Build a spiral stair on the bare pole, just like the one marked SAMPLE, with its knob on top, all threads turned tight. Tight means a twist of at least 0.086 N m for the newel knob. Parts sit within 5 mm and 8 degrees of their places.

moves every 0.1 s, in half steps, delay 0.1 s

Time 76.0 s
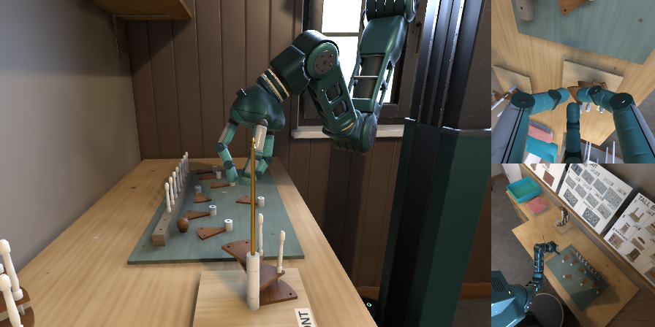C517 R499541371476593473594515468012t500485651i513507650m488507650e567531417

R421516593524488485500
R412518586522490485500
R405518579520494485500
R400516569519496488500
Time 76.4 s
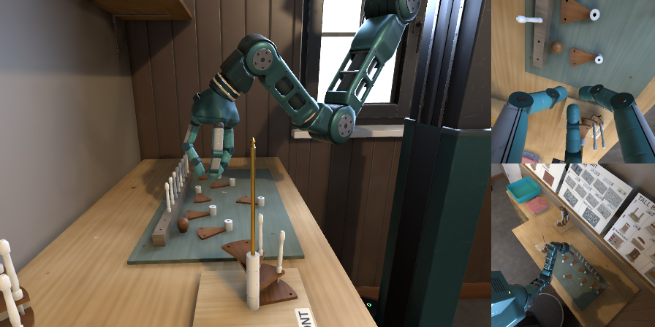C517 R482545391489599488597508478019t500482652i515509652m485509652e554526422

R401514561517496488500
R411514548513498490500
R426514534509500495500
R452516518504500498500
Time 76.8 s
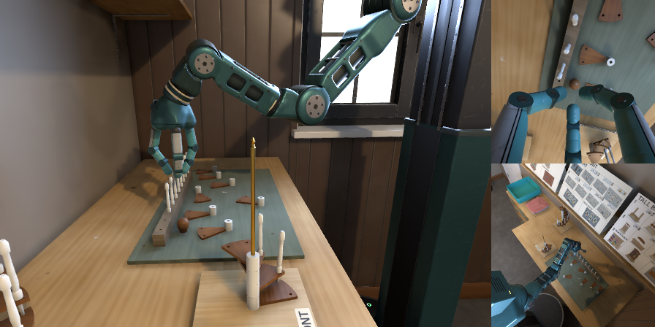C517 R462548403500600499598500481019t500482652i515509652m485509652e538515424

R474518505502500500500
R490512499
hold
hold
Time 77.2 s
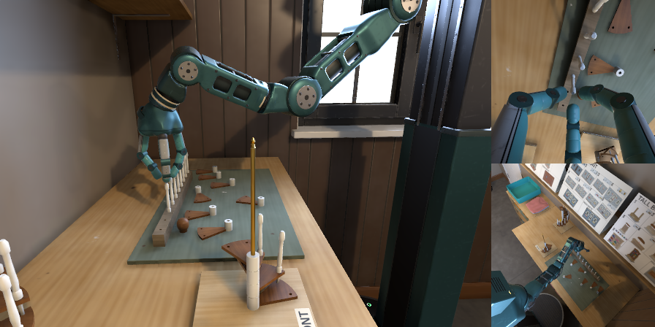C517 R457551405501600500598499481019t500482652i515509652m485509652e533510424

hold
R500510498
R500520498
R502530498
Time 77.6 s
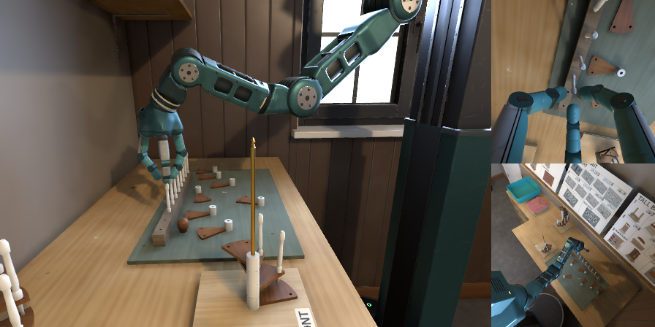C517 R457553405500600500598500481019t500482652i515509652m485509652e534511424

R502534500
R500532500
R500526500
R500514500
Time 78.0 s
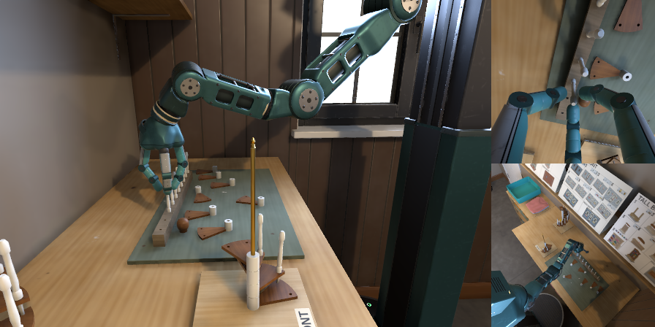C517 R457559405500600500598500481019t500482652i515509652m485509652e535512425

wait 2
Rt500502500i498499500m502499500
Rt500504500i496498500m504498500
Rt500504500
Rt500504500i496498500m504498500
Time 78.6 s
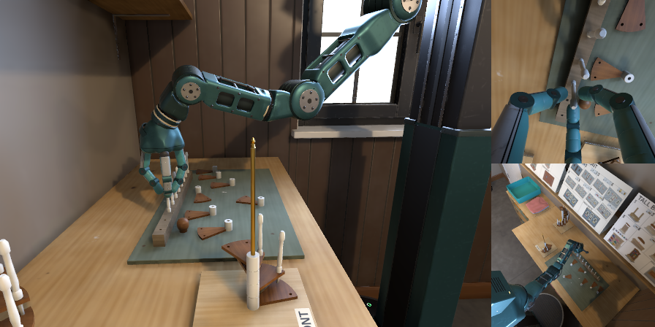C517 R457560405500600500598500481015t500484652i514508652m486508652e535512425

Rt500504500i496498500m504498500
Rt500504500i496498500m504498500
Rt500504500i496497500m505497500
Rt500504500i495497500m505497500
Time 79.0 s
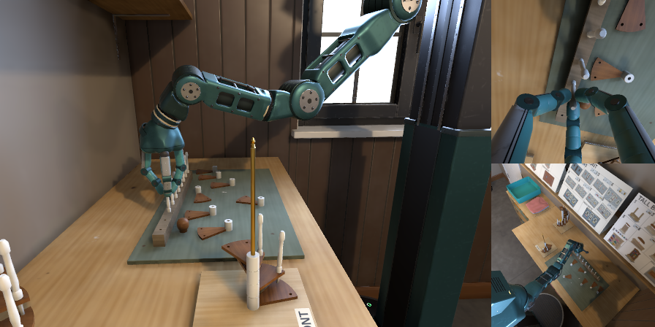C517 R457560405500600500598500481005t500489652i510506653m491505653e535512425

Rt500502499i497498498m503498498
Rt500505497i493496495m507496495
Rt500508495i489494492m511494492
hold
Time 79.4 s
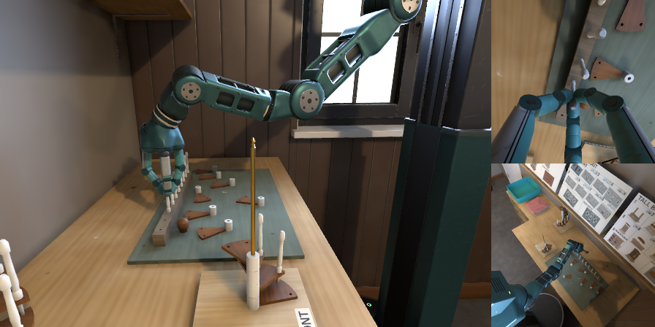C517 R457560405500600500598500481003t500490653i508505653m492505653e535512425

hold
hold
R500486500
R500472500
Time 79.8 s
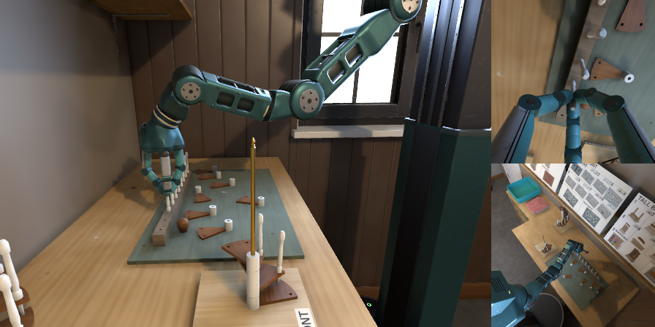C517 R457560405500600500598500481001t500491652i508504652m493504652e535512425

R500460500
R502458498
R508466487502496500500
R516476472502490498500
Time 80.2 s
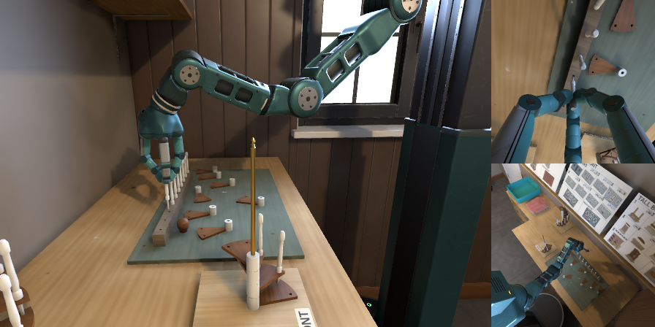C517 R457552404500600500598500481001t500491652i508504652m493504652e534511424

R530482452503484496500
R546482432503478496500
R567482411503474496500
R584482398501474496500
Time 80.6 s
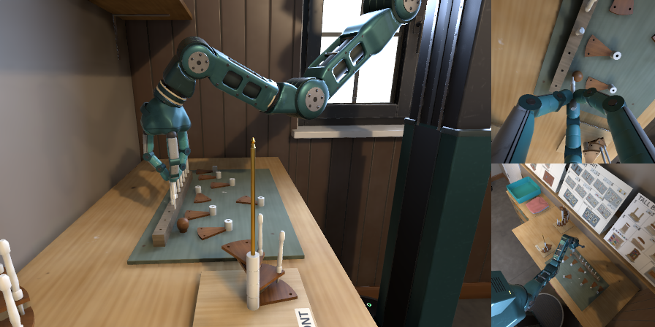C517 R465548392502600503600498494001t500491652i508504652m493504652e536511419

R595480393498476496500
R599478394494478497500
R596476399494476499500
R589476406496474499500
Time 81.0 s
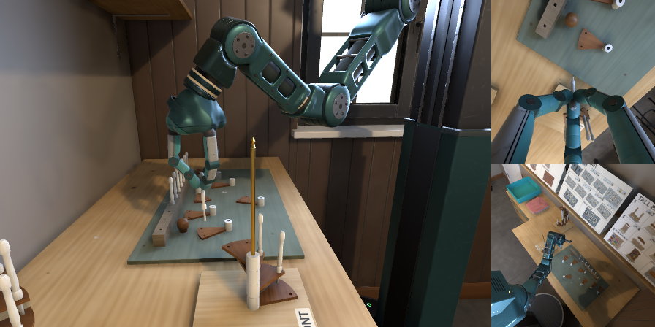C517 R485543369503600501599497512001t500491652i508504652m493504652e546514410

R575480422498476498500
R559488438500478500500
R541498458500484500500
R523504477500490500500
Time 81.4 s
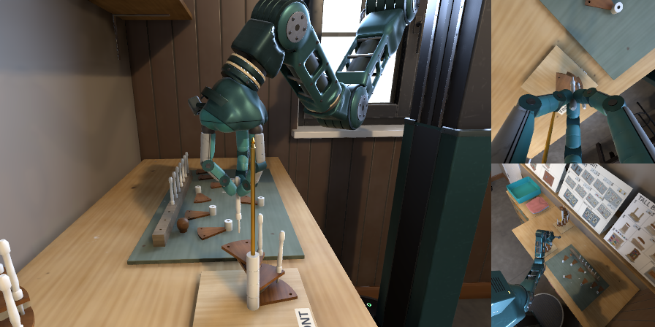C517 R500540353502600501595497530001t500491652i508504652m493504652e553514402

R511504491
hold
hold
hold
R500506502498500502500
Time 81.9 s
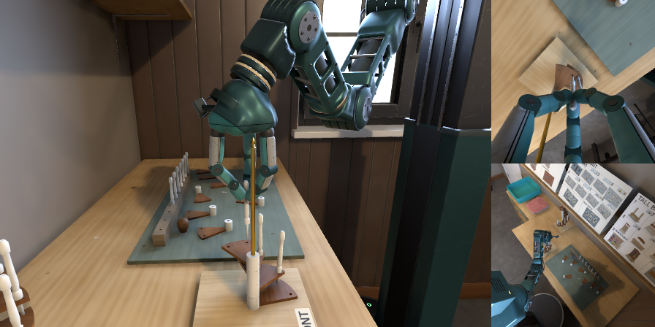C517 R502540351503600501595497532001t500491652i508504652m493504652e555515400

R500514502
R500516502
R500514502i491493494m509494494
R500508500i491493494m509494494
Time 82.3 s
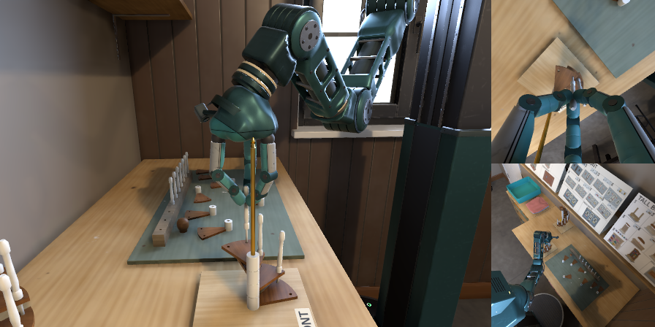C517 R502543352502600500595498532001t500491652i508504652m493504652e556516402

Ri491493494m509494494
R500500500i491493494m509494494
Ri491493494m509494494
R500502500i491493494m509494494
R494508499i491493494m509494494
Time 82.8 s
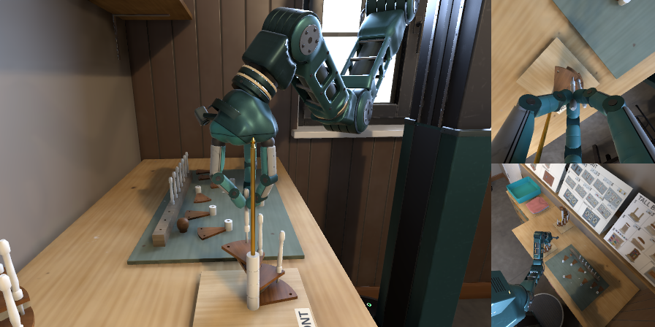C517 R502544352502600500595498532001t500491652i508504652m493504652e556516402

R488516498i491493494
R486518498i491493494
R490514497i491493494
R496508499i491493494
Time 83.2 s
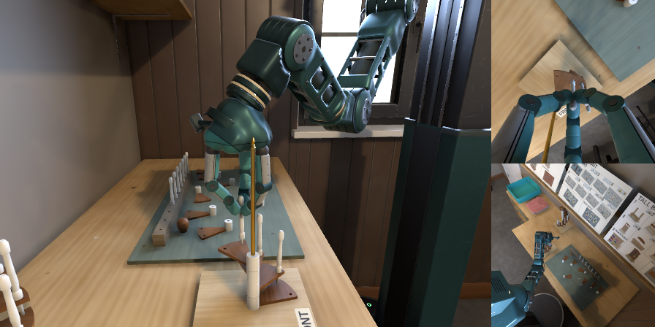C517 R500547351502600501595498532001t500491652i508504652m493504652e555516402

Ri491493494
Ri491493494
Ri491493494
Ri491493494
R498504500i491493494
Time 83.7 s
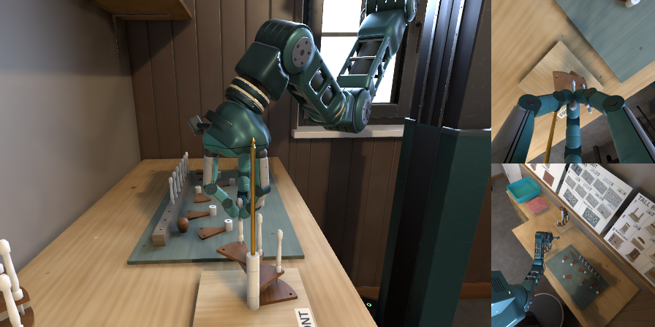C517 R500548351502600500595498532001t500491652i508504652m493504652e555516402

R498506500i491493494
R498508500i491493494
R498510500i491493494
Ri491493494
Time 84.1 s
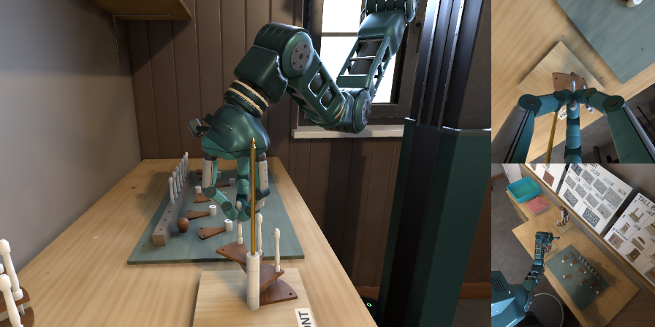C517 R499549351502600500595498532001t500491652i508504652m493504652e555516402

Ri491493494m509494495
Ri491493494m509494495
Ri491493494m509494495
Ri491493494
R500502498502500498500i491492494m509494494
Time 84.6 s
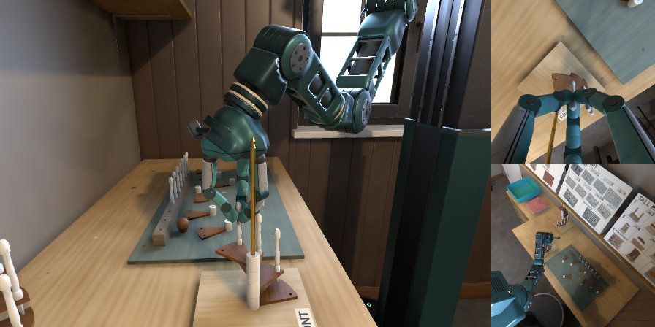C517 R499549351502600500595498532001t500491652i508504652m493504652e555516402

R498500498505500493500i491492494m509494494
R494502497507500491500i491492494m509494494
R494502497505500491500t500506497i493494496m507495496
Rt500502499i498498499m502498499
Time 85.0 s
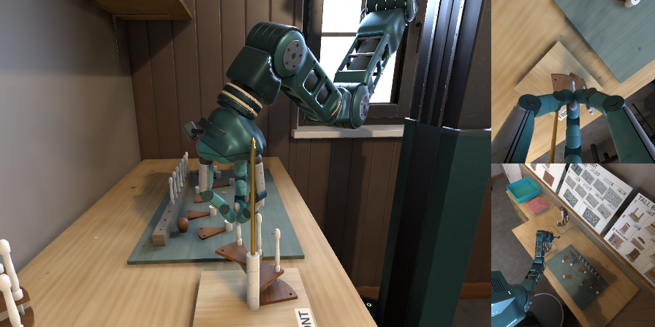C517 R499549351506600504594493532001t500491652i508504652m493504652e553514401

Rt500499500i501500500m499500500
Rt500499500m499501500
Rt500498500i501501500m499501500
Rt500498500i502501500m498501500
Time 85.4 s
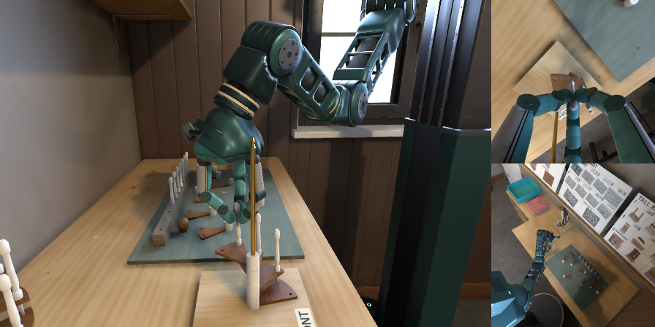C517 R499549351508600504594491532004t500489652i509505652m491505652e552513400

Rt500494500i506503500m494503500
Rt500494500
Rm495503500
Ri502501500
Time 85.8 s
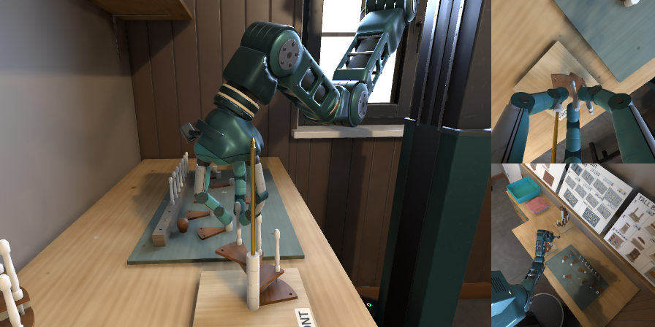C517 R499550350507600504594492532016t500483652i514508652m486508652e552513400

hold
hold
R498490500502494500500
R498480498502488500500
R498468498500484500500i501500500
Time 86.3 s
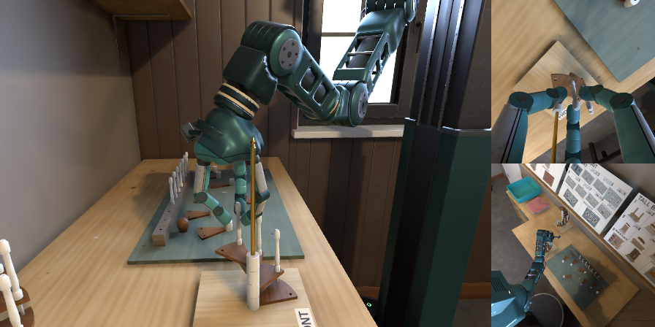C517 R499549351507600505594491534019t500482652i515509652m484509652e552512400

R498462500498480500500t500496500i503502500m497502500
R495462507497486504500t500494500i505503500m495503500
R494468515493496507500
R496476533485506512500
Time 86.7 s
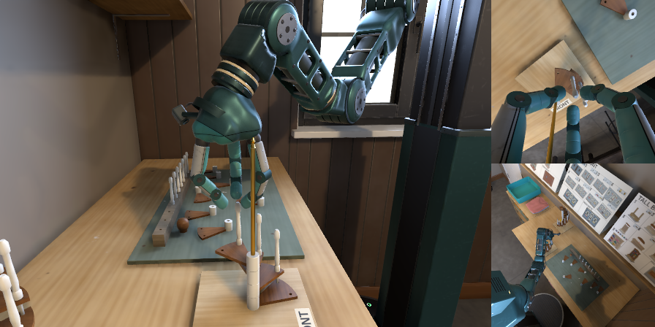C517 R498541351505600505589493545025t500479652i518510652m482510652e551511400

R499484553480516517500
R505494572480524517500
R513504587481530512500
R523516602483534510500
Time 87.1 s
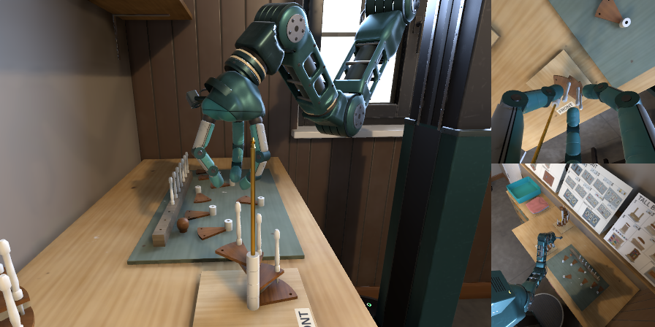C517 R497538361494599492593509535030t500476652i520512652m479512652e555521409

R532526611485538508500
R539534614486540504500
R543538613490542501500
R545542613492546499500
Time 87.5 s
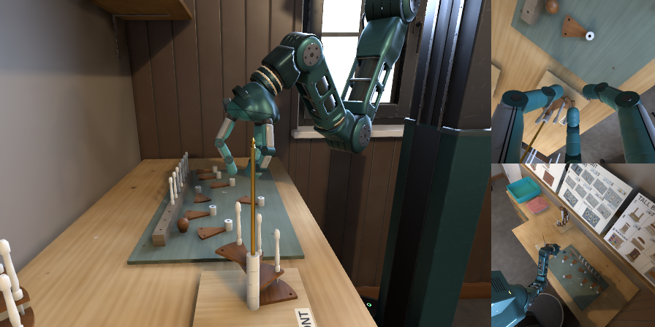C517 R502541380485597483598517511031t500476652i520512652m479512652e568534426

R545544611494546497500
R542548607495548495500
R535550602497550492500
R524550592499550494500
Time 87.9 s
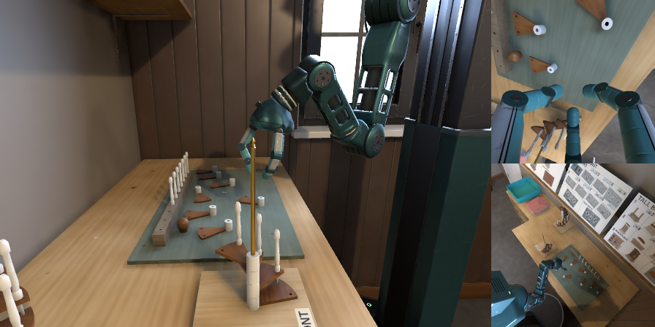C517 R513551407479596482595516473031t500476652i520512652m479512652e585540441

R510548577501548496500
R495548557502542498500
R483544541502534500500
R481536523502520502500
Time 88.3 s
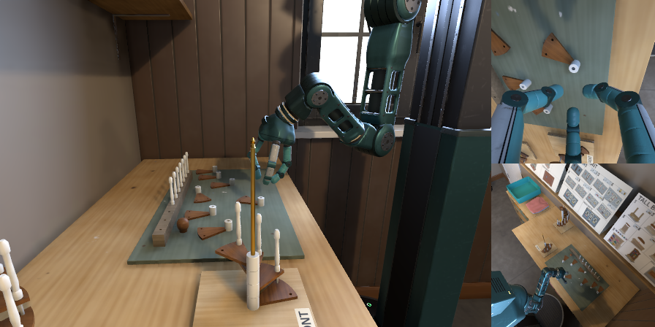C517 R516562424477597489581512442031t500476652i520512652m479512652e594541447

R487528510500510502500
R494516503
R500506500
hold
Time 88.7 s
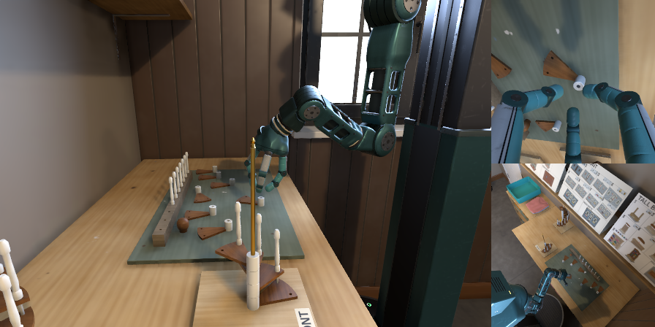C517 R513568427475596491574513434031t500476652i520512652m479512652e594541447

hold
R500508500
R500518500
R500528500
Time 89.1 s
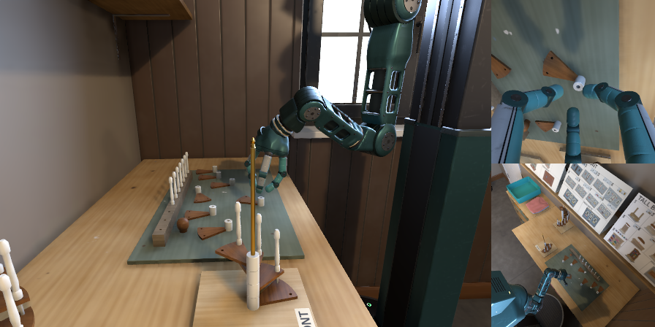C517 R513568427475596491574513434031t500476652i520512652m479512652e595541448

R500534500
R502530500
R502522500
R500512500
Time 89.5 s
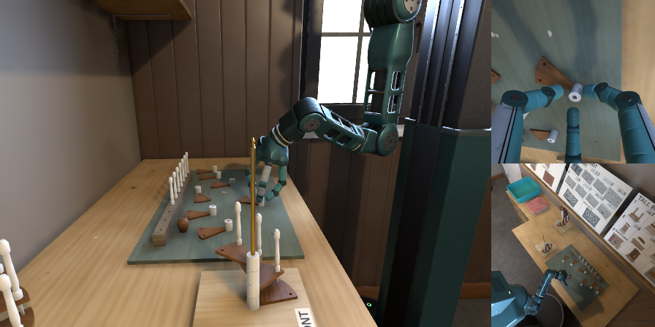C517 R513575427475597491574513434031t500476652i520512652m479512652e597541449

hold
hold
Rt500502500i498499500m502499500
Rt500504500i496498500m504498500
Ri496498500
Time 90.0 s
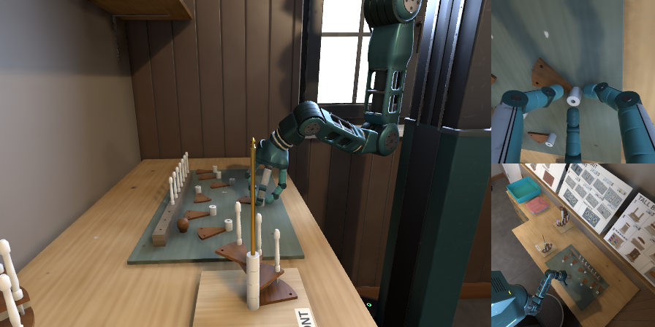C517 R513576427475596491574513434030t500477652i520512652m480512652e597541449

Rt500504501i496497500m504498500
Rt500504501i496497500m504498500
Rt500504500i496497500m504498500
Rt500506500i495497500m504498500
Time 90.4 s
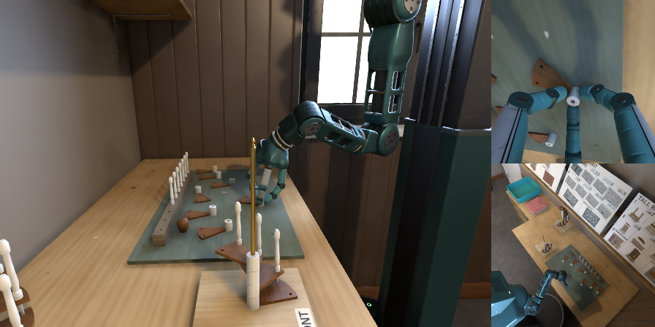C517 R513576427475596491574513434019t500482653i515509653m484509652e597541449

Rt500506500i495497500m504497500
Rt500502499i496498498m504498498
Rt500506496i491495494m509495494
Rt500510494i487493491m514492491
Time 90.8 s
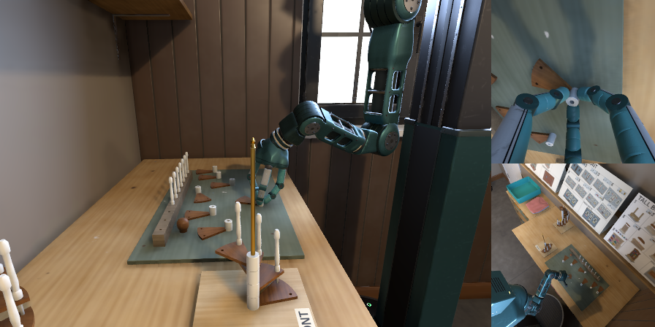C517 R513576427475596491574513434014t500485654i513507654m486508653e597541449

Rt500510494i487493492m514492492
hold
hold
Rt500509496
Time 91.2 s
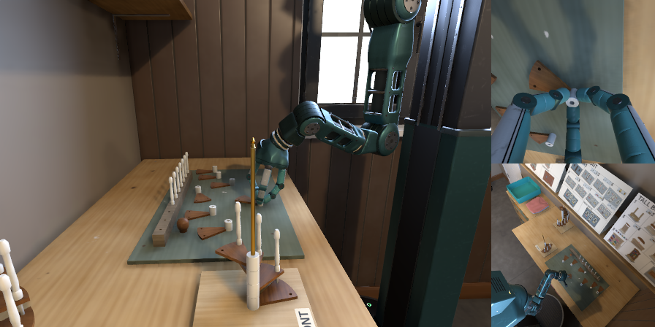C517 R513576427475596491574513434012t500486652i512507652m487508652e597541449

hold
hold
R500488500
R500476500
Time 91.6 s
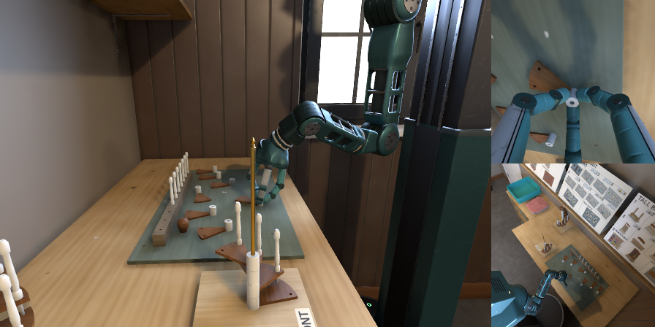C517 R513576427475596491574513434012t500486652i511507652m487508652e597541449

R498470496
R493468491
R483462478499496504500
R473454465497492506500
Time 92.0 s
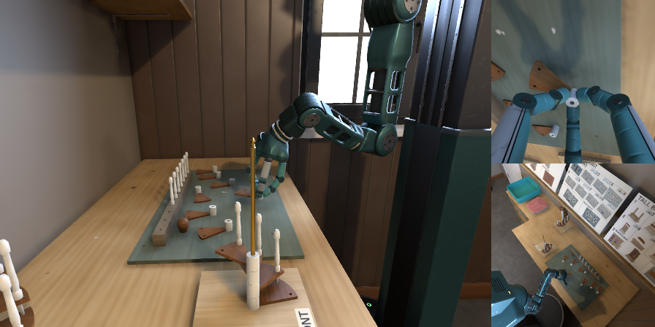C517 R512571426475596491574513434012t500486652i511507652m487508652e595541448

R465442444495488509500
R456434427495484509500
R454426411495482509500
R455424401495480507500
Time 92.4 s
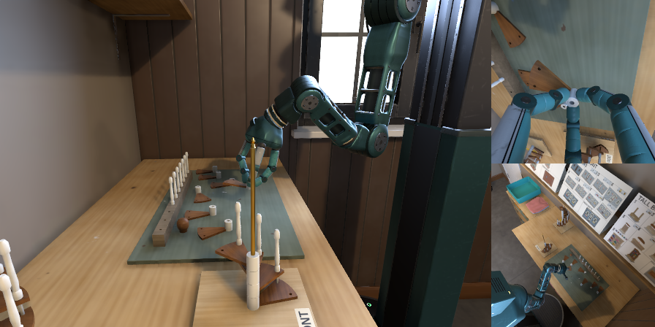C517 R505558415470594486579516440012t500486652i511507652m487508652e585540442

R460422394497478504500
R468422391497476504500
R475424388498476502500
R483424387500478500500
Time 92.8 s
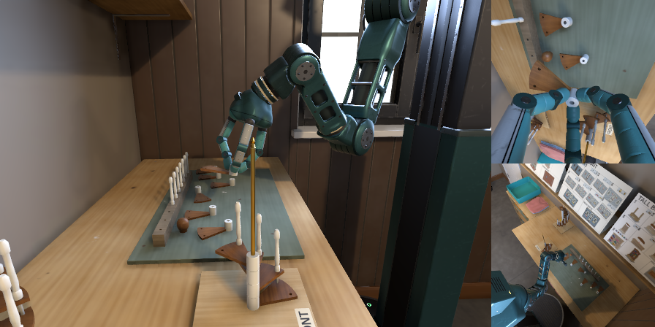C517 R496542393469593479586518453012t500486652i511507652m487508652e569534427

R491422384502476498500
R499424385503476496500i487494493
R509424386505476495500i487494493
R520426389507474493500i487494493
